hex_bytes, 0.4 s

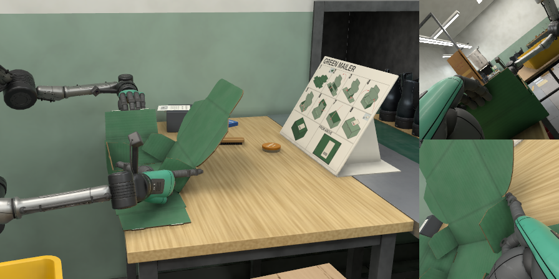R -142 414 1087, -36 20 91, 92 21 32, 96, tips 30 -31 114, 35 156 75, 6 40 63, -10 38 59, -22 38 55. L -239 359 1365, 17 73 -66, -18 68 71, 67, tips 15 -6 124, 21 -88 125, 3 -88 125, -12 -89 122, -27 -89 109. Base. Camera 1211, 0 29 96, 100 0 0

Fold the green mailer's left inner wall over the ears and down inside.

80080080080080080000076D84881077B7D58708008008008008008008008008008008008008008008004B8800800800800800800800800800800800800800800800800800800
